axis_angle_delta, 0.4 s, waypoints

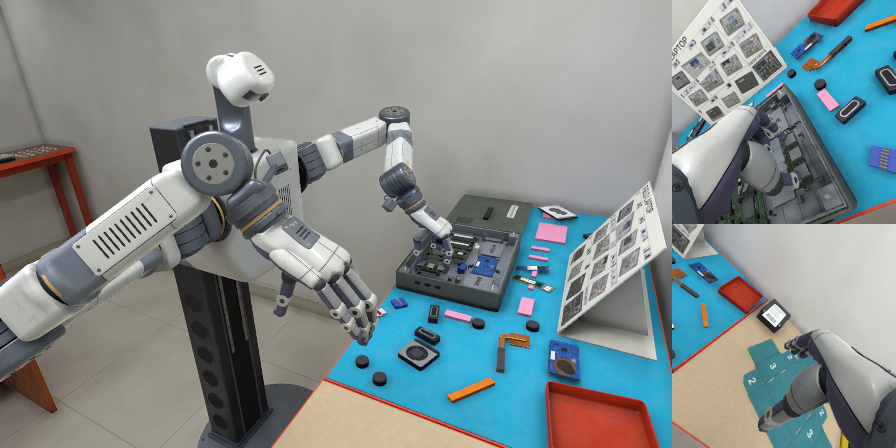R 460 -340 304, 0 0 -100, 99 17 0, 96, tips 15 -12 123, 21 106 124, 4 106 125, -13 107 122, -28 104 102. L 435 232 84, 0 -1 -100, -100 0 0, 33, tips 15 -14 124, 16 -77 125, 7 -45 63, -10 -43 56, -22 -42 51. Base. Camera 701 -709 628, -46 79 -41, 87 48 -5

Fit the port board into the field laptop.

right position: 0.0 0.0 0.0
left position: 0.1 0.0 -0.4; rotation: 0.84 0.25 0.49 0.3; gripper: 1.7; thumb: 0.1 -1.1 -0.1; index: 0.1 1.2 -0.2; middle: 0.0 0.1 0.0; ring: 0.0 0.0 0.0; little: 0.0 0.0 0.0
base: 0.0 0.0 0.0
